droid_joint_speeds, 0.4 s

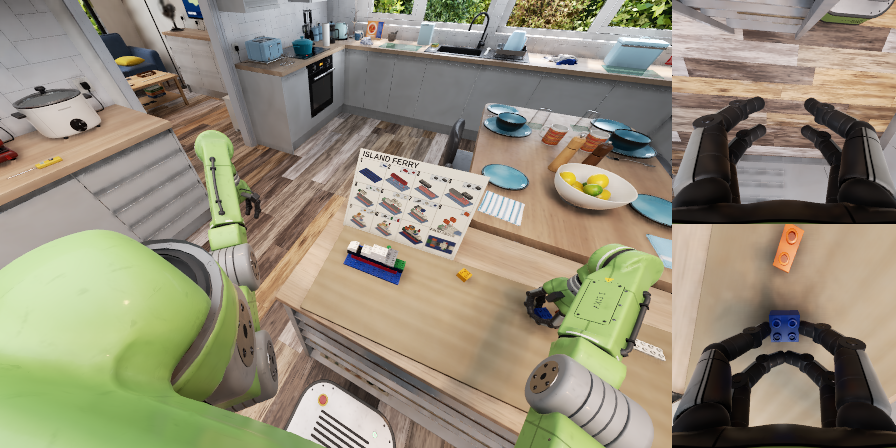R joints 19 14 67 20 136 126 -96, 574 -363 40, 0 0 -100, -84 -54 0, 25, tips 18 -20 146, 18 22 146, -18 6 141, -18 -5 141. L joints 46 2 88 26 70 -159 26, 405 528 146, 0 0 -100, -100 -4 0, 43, tips 18 30 146, 18 -29 146, -18 -30 146, -18 30 147. Torso joints 719. Base. Camera 104 37 684, 59 31 -75, 46 -89 0

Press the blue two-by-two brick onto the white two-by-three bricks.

[-0.21, -0.16, 0.46, -0.04, -0.30, 0.44, 0.04, 0.92, 0.000, -0.002, 0.003, 0.000, 0.005, 0.003, 0.000, 0.005, 0.003, 0.000, -0.005, 0.003, 0.00, 0.00, 0.00, 0.00, 0.00, 0.00, 0.00, 0.65, 0.000, 0.000, 0.000, 0.000, 0.000, 0.000, 0.000, 0.000, 0.000, 0.000, 0.000, 0.000, 0.000, 0.000, 0.000, 0.000]
